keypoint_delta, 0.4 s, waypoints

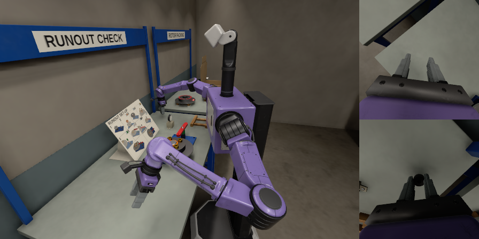R -191 652 1527, 0 100 1, -40 -1 92, 27. L -178 514 436, -47 87 -17, -35 -1 93, 44. Base. Camera 1551, -2 43 90, 100 4 0

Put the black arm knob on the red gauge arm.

R502440484508499517492499482 L500500500 B500500500
